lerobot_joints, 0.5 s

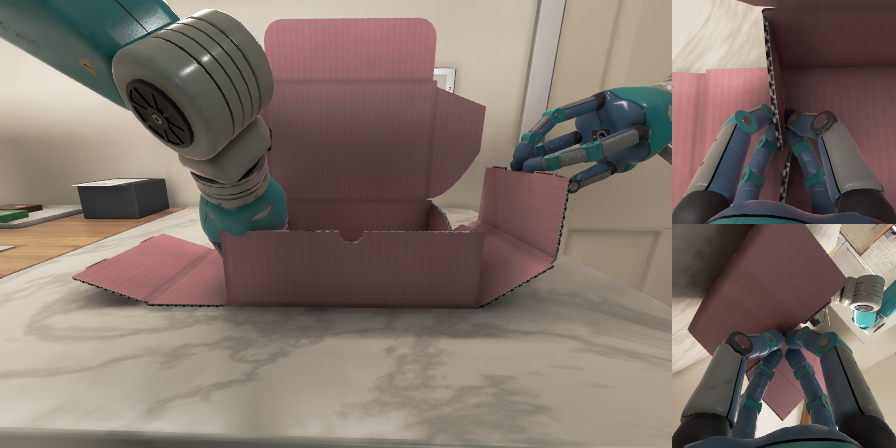R joints 60 61 -47 88 -38 65 110, 499 -164 128, -7 92 -38, -2 38 93, 7, tips 0 -10 123, 11 0 123, 0 11 123, -11 0 123. L joints 103 44 -103 120 -128 76 66, 492 137 19, 63 11 -77, 60 -69 40, 1, tips 0 7 123, 9 0 124, 0 -7 123, -8 0 123. Torso joints 375. Base. Head 6 15. Camera 170 9 145, 96 10 -26, 10 -99 0
{"right_j1.pos": 60.0, "right_j2.pos": 61.3, "right_j3.pos": -47.3, "right_j4.pos": 87.8, "right_j5.pos": -38.3, "right_j6.pos": 64.8, "right_j7.pos": 109.7, "right_grip.pos": 6, "right_thumb_x.pos": 0.0, "right_thumb_y.pos": -10.0, "right_thumb_z.pos": 123.1, "right_index_x.pos": 10.6, "right_index_y.pos": 0.0, "right_index_z.pos": 122.9, "right_middle_x.pos": 0.0, "right_middle_y.pos": 10.8, "right_middle_z.pos": 123.1, "right_ring_x.pos": -10.6, "right_ring_y.pos": 0.0, "right_ring_z.pos": 122.9, "left_j1.pos": 102.6, "left_j2.pos": 44.1, "left_j3.pos": -102.5, "left_j4.pos": 120.2, "left_j5.pos": -127.6, "left_j6.pos": 76.3, "left_j7.pos": 66.3, "left_grip.pos": 1, "left_thumb_x.pos": 0.0, "left_thumb_y.pos": 6.9, "left_thumb_z.pos": 123.1, "left_index_x.pos": 9.0, "left_index_y.pos": 0.0, "left_index_z.pos": 123.7, "left_middle_x.pos": 0.0, "left_middle_y.pos": -7.3, "left_middle_z.pos": 123.3, "left_ring_x.pos": -8.2, "left_ring_y.pos": 0.0, "left_ring_z.pos": 122.9, "t1.pos": 374.8, "forward.pos": 0.0, "left.pos": 0.0, "turn_left.pos": 0.0, "pan.pos": 5.9, "tilt.pos": 15.0}

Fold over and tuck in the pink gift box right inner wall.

{"right_j1.pos": 68.5, "right_j2.pos": 56.9, "right_j3.pos": -52.9, "right_j4.pos": 91.9, "right_j5.pos": -44.7, "right_j6.pos": 57.9, "right_j7.pos": 120.4, "right_grip.pos": 6, "right_thumb_x.pos": 0.0, "right_thumb_y.pos": -10.1, "right_thumb_z.pos": 123.3, "right_index_x.pos": 10.6, "right_index_y.pos": 0.0, "right_index_z.pos": 123.0, "right_middle_x.pos": 0.0, "right_middle_y.pos": 11.1, "right_middle_z.pos": 123.2, "right_ring_x.pos": -10.6, "right_ring_y.pos": 0.0, "right_ring_z.pos": 123.0, "left_j1.pos": 102.0, "left_j2.pos": 43.4, "left_j3.pos": -103.2, "left_j4.pos": 120.1, "left_j5.pos": -129.1, "left_j6.pos": 76.4, "left_j7.pos": 67.0, "left_grip.pos": 0, "left_thumb_x.pos": 0.0, "left_thumb_y.pos": -3.1, "left_thumb_z.pos": 117.5, "left_index_x.pos": -6.3, "left_index_y.pos": 0.0, "left_index_z.pos": 114.7, "left_middle_x.pos": 0.0, "left_middle_y.pos": 7.3, "left_middle_z.pos": 114.4, "left_ring_x.pos": 4.2, "left_ring_y.pos": 2.0, "left_ring_z.pos": 115.3, "t1.pos": 374.4, "forward.pos": 0.0, "left.pos": 0.0, "turn_left.pos": 0.0, "pan.pos": 5.9, "tilt.pos": 15.0}
